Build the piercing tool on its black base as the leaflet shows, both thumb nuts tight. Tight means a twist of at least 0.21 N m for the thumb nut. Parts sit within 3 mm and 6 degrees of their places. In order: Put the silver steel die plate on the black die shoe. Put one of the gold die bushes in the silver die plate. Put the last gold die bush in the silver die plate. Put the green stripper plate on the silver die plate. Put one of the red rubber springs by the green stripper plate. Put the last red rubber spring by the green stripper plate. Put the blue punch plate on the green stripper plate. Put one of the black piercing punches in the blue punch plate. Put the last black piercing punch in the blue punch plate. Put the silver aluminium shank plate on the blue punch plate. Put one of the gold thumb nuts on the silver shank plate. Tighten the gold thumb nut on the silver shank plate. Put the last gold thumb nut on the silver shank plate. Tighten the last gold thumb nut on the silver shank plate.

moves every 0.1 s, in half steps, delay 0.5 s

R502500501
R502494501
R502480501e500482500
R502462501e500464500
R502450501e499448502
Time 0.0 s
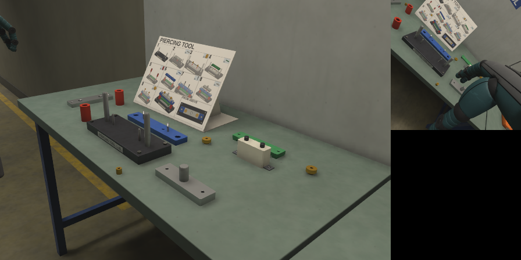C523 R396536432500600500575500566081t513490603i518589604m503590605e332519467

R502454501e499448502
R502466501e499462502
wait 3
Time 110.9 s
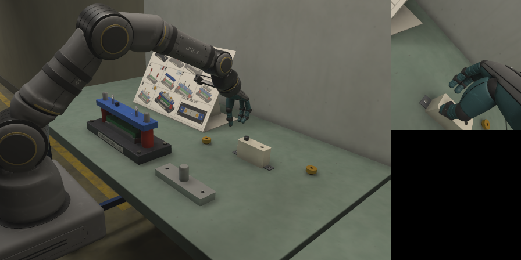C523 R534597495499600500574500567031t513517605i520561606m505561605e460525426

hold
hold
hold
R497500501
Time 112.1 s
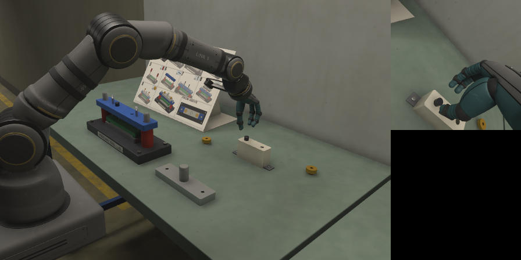C523 R540598493500600500574500567031t513517605i520561606m505561605e464529426

R503540499
R501534498
R500522500
hold
hold
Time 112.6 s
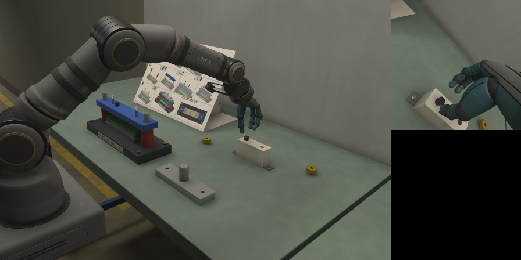C523 R541602493500600500573500568031t513517605i520561606m505561605e465531426

hold
hold
Rt500507500i500494500m501496500
hold
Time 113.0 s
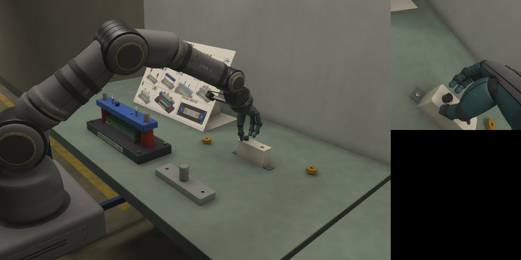C523 R541607493500600500573500568031t513517605i520561606m505561605e467533427

Ri500494500m500495500
Rt500505500i500493500m500495500
Rt500504500i500494500m500495500
Rt500505500i500493500m500495500
Rt500505499i500493499m500495500
Rt500500499i500493499m500495500
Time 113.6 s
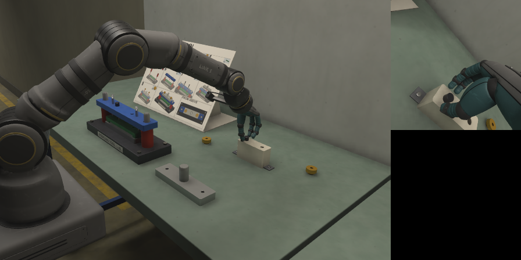C523 R541608493500600500573500568023t513522605i520557606m506558605e467533427

Ri500498499m500495500
Rt500499500m500495500
Rm500495500
Rt501505499i499497499m500499499
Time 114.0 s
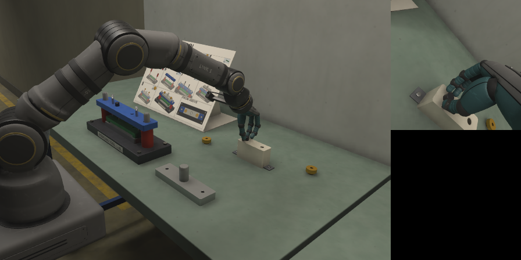C523 R541608493500600500573500568012t513526605i520550606m506552605e467533427

Rt501510497i499495499m500498498
Rt501507498i499497499m500500498
R501492498m499498498
R501478498t500507499i499496499
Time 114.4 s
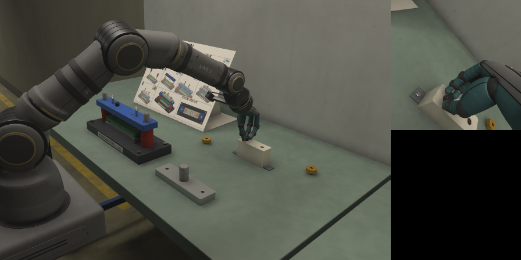C523 R541608493500600500573500568009t512525604i520546605m506547606e467533427

R501458498t500507498
R500440500m500497499
R494422501t501508498i499495498
R486404503
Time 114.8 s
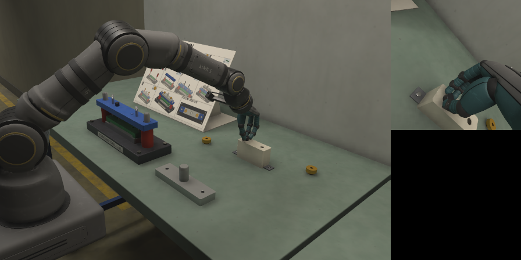C523 R541608493500600500573500568008t513526604i520546605m506547605e467533427

R466398510
R439402519
R419416525499502502500
R412428526
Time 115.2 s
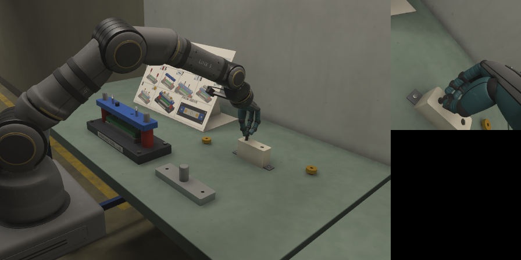C523 R541603493501600500573500568007t512527604i520546606m505547604e466531426

R417440524
R428450522i498495498
R447462517t502509497i498494498m500496499
R468478511
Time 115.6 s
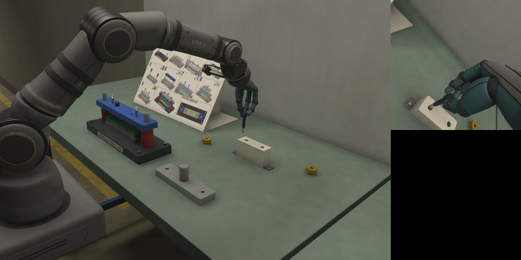C523 R537587495501600500573500568007t512527604i520545605m505547605e460526425

Rm500497499
hold
Rt501507498i499495498
hold
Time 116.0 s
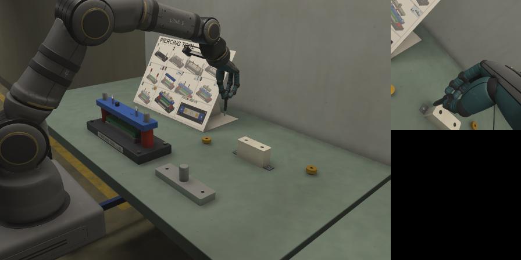C523 R523577499500600500574500567007t512527604i520545605m505547605e450518425

Rm500498499
B494505500
B482514500
B469524500
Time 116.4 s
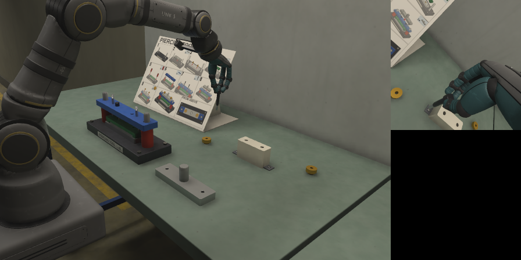C523 R519574500500600499574500567007t512527604i520545605m505547605e447517424

B460532500
B455536500
R500498500 B453538500
B456535500
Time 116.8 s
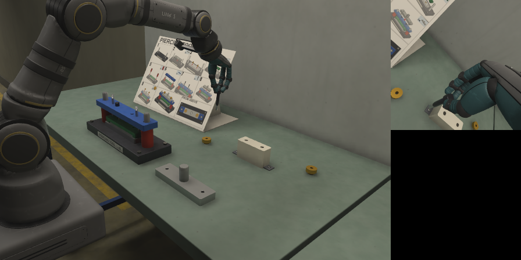C523 R519574500500600499574501567007t512527604i520545605m505547605e447517424

B463529500
B474521500
B486511500
hold
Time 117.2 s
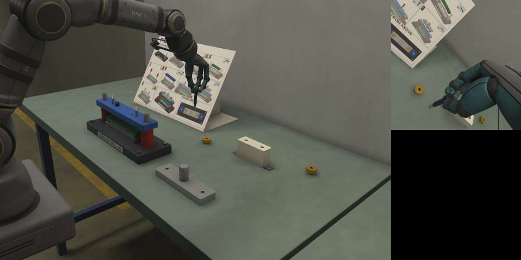C523 R499574499500600499574500567007t512527604i520545605m505547605e428517423

hold
hold
hold
hold
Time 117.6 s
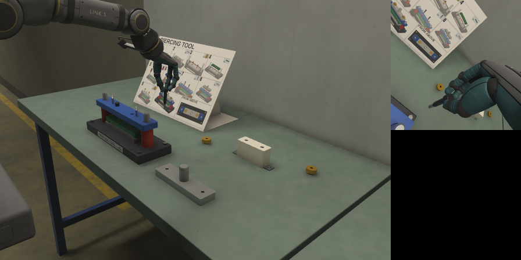C523 R479574498500600499574500567007t512527604i520545605m505547605e409517422

hold
R485486505
R468472511501500498500
R446454519
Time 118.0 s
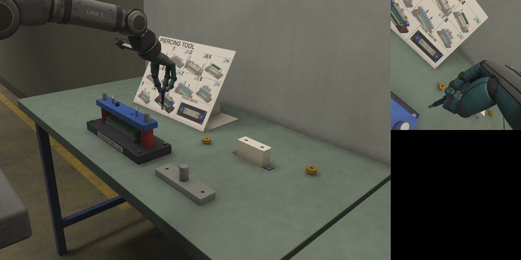C523 R479574498500600499574500567007t512527604i520545605m505547605e407517422

R432448524502500497500
R413452531502500497500
R402468534504500498500
R410506532504498498500
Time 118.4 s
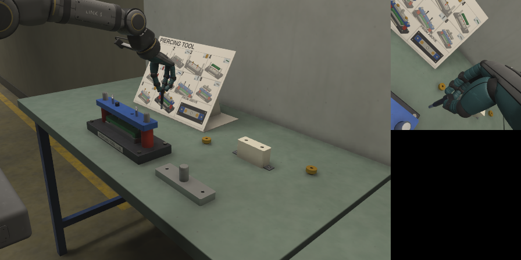C523 R478573498500600499574500567007t512527604i520545605m505547605e407517422

R429542524504498498500
R456568515502498497500t503507498i498495498
R473572509502500497500
R488564504
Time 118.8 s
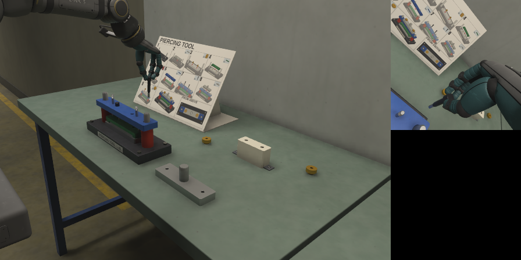C523 R466566502502600501574498567007t512527604i520545605m505547605e401514421

R494552501503500499500
R498534499
Rt501508498i499494498
hold
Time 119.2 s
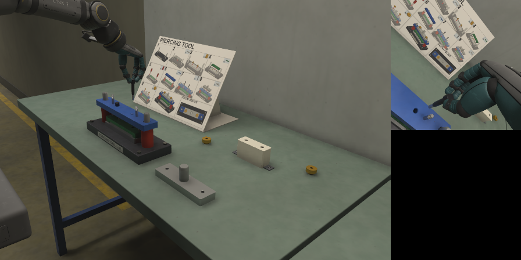C523 R455572506504600502573496568007t512527604i520545605m505547605e395512420

hold
Rt501509498
Ri499493497
R503502499
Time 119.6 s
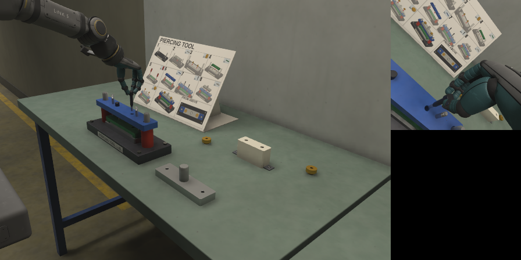C523 R454580507505600504573494568007t513526604i519546605m505547605e395512421

R503506499501500498500m500497499
R503512499t502510497
R502516501
R500520500
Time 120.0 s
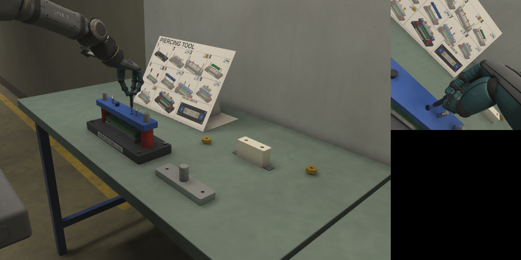C523 R454580507505600504573494568007t512527604i520545605m505547605e395512421

R502524501502500501500
R501528498
R501532498
R501532498
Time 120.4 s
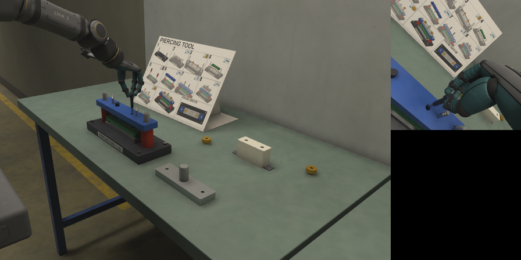C523 R454581507505600504573493568006t512527604i521545605m506547605e395512422

R500534500
R502532501
R503532499
R503526499
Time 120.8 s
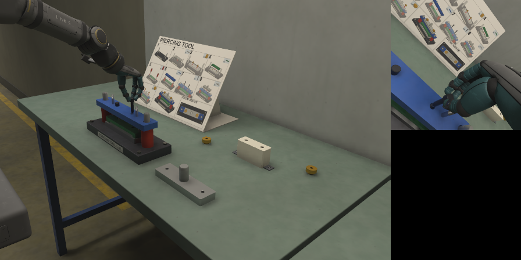C523 R454585507505600505573493568006t512527604i521545605m506547605e396513423

R503520499
R503514499
hold
hold
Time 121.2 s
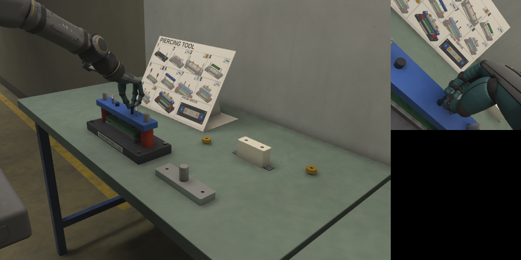C523 R454591507505600505573493568006t512527604i521545605m506547605e397513424

hold
hold
Rt502505499i499497499m500498500
Rt500499500i500499500m500499500
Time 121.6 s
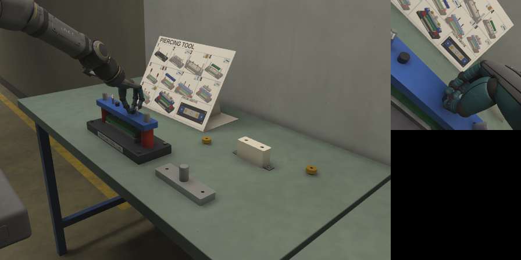C523 R454594507505600505573493567006t512527604i521545605m506547605e397514425

Ri500501500m500501500
R500496500t500499500i500502500m500502500
R500486500t500499500i500503500m500503500
R502472497t500498500i500503500m500504500
R511456486t500492500i500511500m500510500
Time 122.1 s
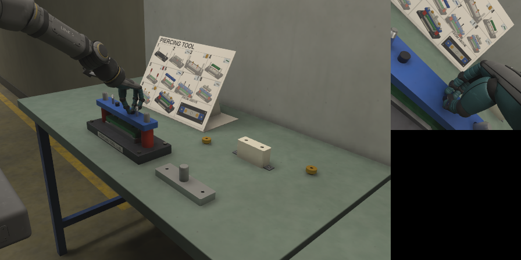C523 R454594507505600505573493568007t512526604i521545605m506547606e397514426

R523448470t501487500i500515500m500515500
R543454444499500502500t501484500i500520500m500518500
R560470422t501482500i499520500m500519500
R574488402496500502500t500483500i499519500m500518500
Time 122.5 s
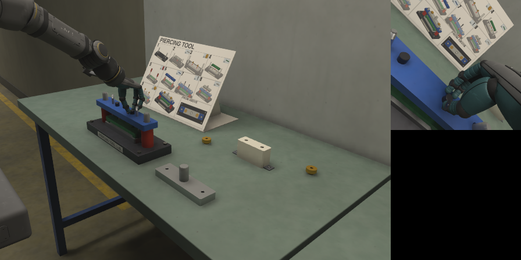C523 R454593507505600505573493568012t512524605i521547605m506549605e397514425

R579502394t500490500
R583512391
R584520390499500502500
R584524390498500503500t500501500
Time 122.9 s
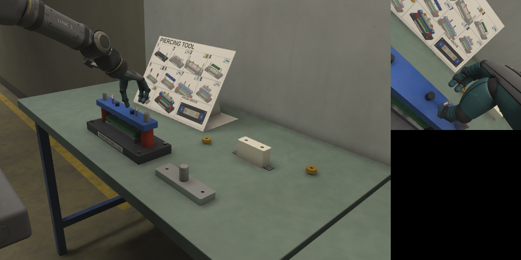C523 R458586502505600505573493568042t513510605i521565605m506566606e396512421

R581528390
R580532392
R579538394497500501500
R575544401e556524459
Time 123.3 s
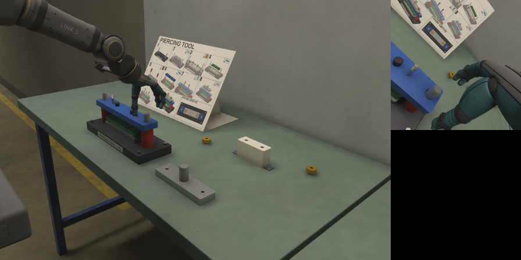C523 R470586485504600503574495568070t513498605i520580605m506580606e397511415

R569548411497500501500e556528459
R557552427
R544552443498500503500
R528550461
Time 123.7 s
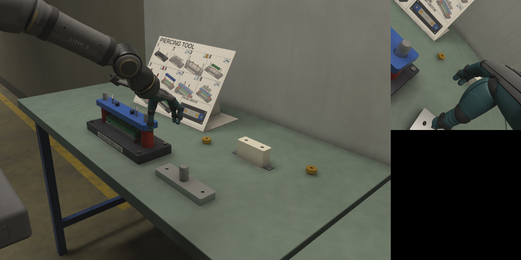C523 R484591467502600503574497568069t513499605i520580605m506581606e403513410

R518544478
R509532489
hold
hold
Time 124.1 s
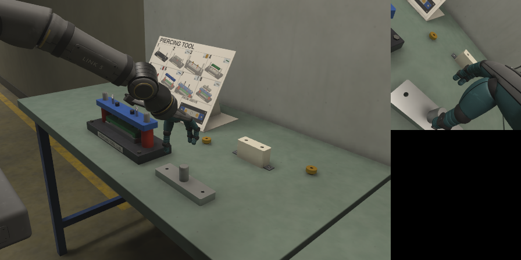C523 R494599453502600501574498568069t513499605i520580605m506581606e412517404

hold
hold
R500520500
R500540500
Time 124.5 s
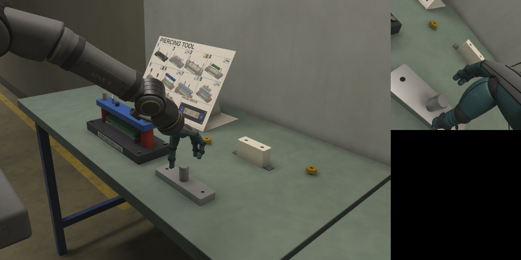C523 R497606449500600501574499568069t513499605i520580605m506581606e417521401

R497562501
R497570501497500501500
R497566501
R500554500
R500534500
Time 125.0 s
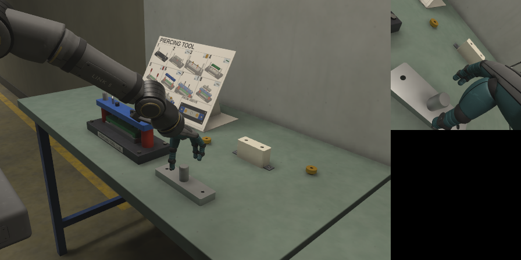C523 R497607449500600501574499568069t513499605i520580605m506581606e418521401

hold
hold
hold
hold
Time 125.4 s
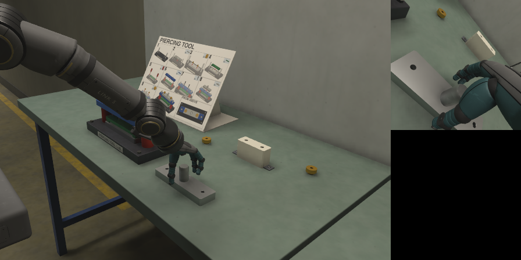C523 R497618449500600500574500568069t513499605i520580605m506581606e423525401

Rt500503500i500495500m500496500
hold
Rt500503500m500496500
Rt500503500i500496500m500495500
Ri500495500m500495500
Rt500503500m500495500
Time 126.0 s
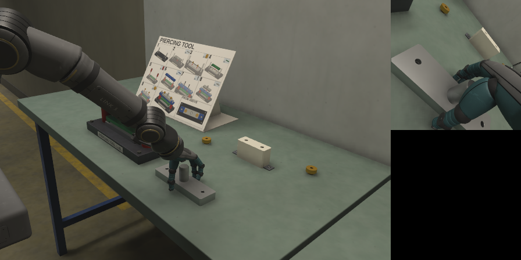C523 R497621449500600500574500568069t513499605i520580605m506581606e425527401

Ri500496500m500495500
Rt500503500i500495500m500495500
Ri500495500m500495500
Rt500503500i500500499m500499500
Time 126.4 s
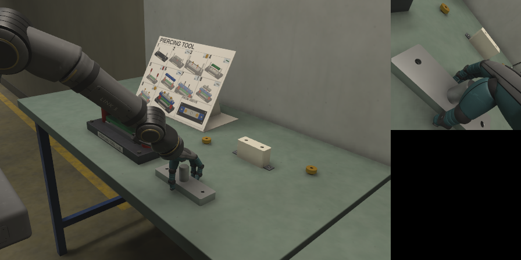C523 R497621449500600500574500568059t513503605i520574605m506575606e425527401

Ri500501500
Rt500503500i500497500m500497499
Rt500512499i499492500m499491498
Rt501522497i499487499m499487497
R500490500t501524497m499487497
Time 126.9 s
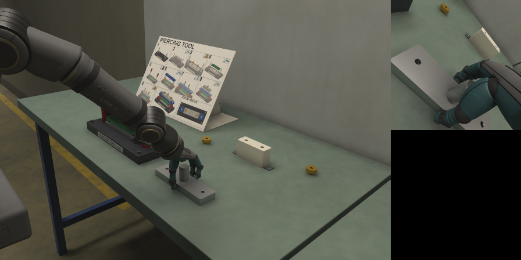C523 R497621449500600500574500568050t513506605i520568605m506569606e425527401

R500476500t502525496i499486498m500485497
R500452500
R499426502
R496398507m499487496
R490380513
R482368522
